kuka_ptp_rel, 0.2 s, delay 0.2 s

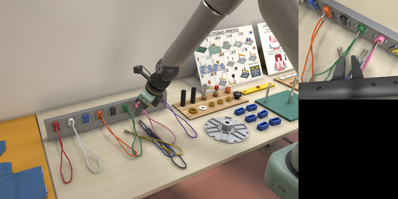R joints 67 35 6 112 21 3 -30, 321 -513 93, 29 -41 -87, -81 -59 1, 13. Torso joints 529. Camera 663 232 606, -40 -77 -49, -89 46 0

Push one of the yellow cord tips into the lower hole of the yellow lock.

PTP_REL {A1 5.41, A2 4.32, A3 5.82, A4 -0.90, A5 -1.46, A6 -2.66, A7 -1.17}
